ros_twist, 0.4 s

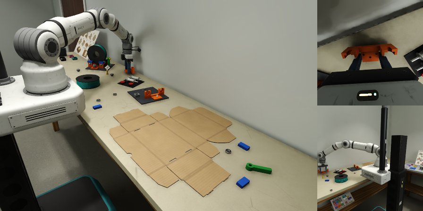R 666 421 848, 0 1 -100, -23 -97 0, 51. Base. Camera -55 -822 1294, 57 68 -46, 78 -62 5

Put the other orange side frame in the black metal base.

twist: {linear: {x: -0.119, y: -0.002, z: 0.014}, angular: {x: 0.00, y: 0.00, z: 0.00}}
gripper: {position: 0.041}
cmd_vel: {linear: {x: 0.000, y: 0.000}, angular: {z: 0.000}}
